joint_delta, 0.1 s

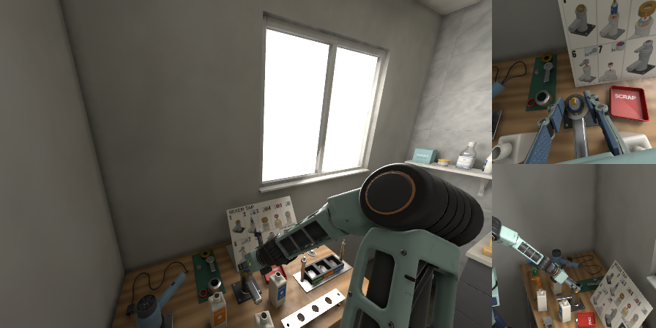R joints 74 31 58 133 39 -6 102, 526 -106 145, 63 10 -77, 17 -98 2, 46. Torso joints 402. Base. Camera 7 101 728, 90 -35 -26, -36 -93 0

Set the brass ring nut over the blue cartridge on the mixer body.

R507488505501503510502500 B500500500
